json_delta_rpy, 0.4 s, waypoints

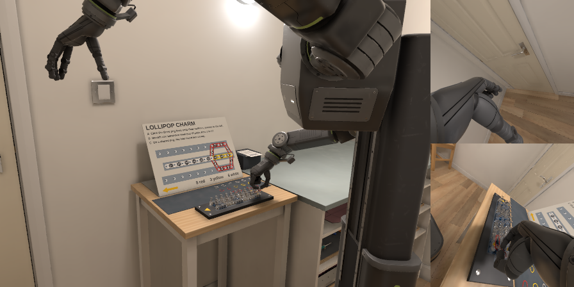R 148 -384 38, 0 1 -100, 94 34 0, 0, tips 14 30 90, 15 48 91, 6 37 59, -8 35 53, -18 33 48. L 568 70 461, 0 0 -100, -100 0 0, 81, tips 13 10 103, 18 -89 104, 3 -89 105, -11 -90 102, -24 -88 86. Base. Camera 238 682 466, 7 -97 -23, -100 -8 1

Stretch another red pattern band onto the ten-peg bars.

{"right": {"position": {"x": -0.6, "y": 10.4, "z": 4.3}, "grip": 0.08, "thumb": {"thumb_x": -0.2, "thumb_y": -4.3, "thumb_z": -0.2}, "index": {"index_x": -0.7, "index_y": 5.2, "index_z": 1.6}, "middle": {"middle_x": -1.0, "middle_y": -0.1, "middle_z": 2.6}, "ring": {"ring_x": 0.0, "ring_y": -0.9, "ring_z": 1.5}, "little": {"little_x": -0.1, "little_y": -0.1, "little_z": 1.6}}, "left": {"position": {"x": 0.1, "y": 0.5, "z": -0.1}, "rotation": {"roll": 0.0, "pitch": -0.1, "yaw": 0.0}}, "base": {"forward": 0.1, "left": 0.1, "turn_left": 0.0}}
